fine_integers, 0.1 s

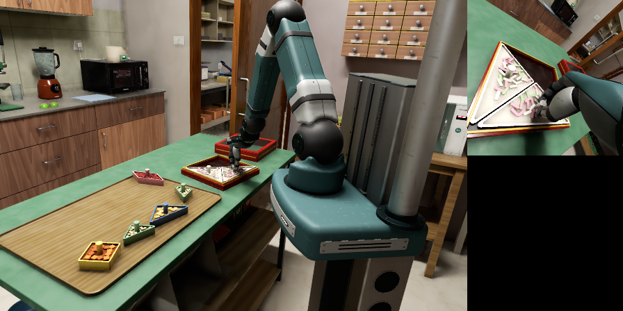R 185 -465 53, 2 -1 -100, 20 -98 2, 5, tips 16 37 124, 21 59 126, 4 55 123. Base. Camera 354 680 519, -13 -93 -34, -99 12 4
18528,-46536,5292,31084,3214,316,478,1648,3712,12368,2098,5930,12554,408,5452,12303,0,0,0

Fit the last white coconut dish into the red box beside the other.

18570,-46203,5044,31071,3212,316,0,1808,4751,11979,2090,4864,12195,416,5396,12353,-4,0,2
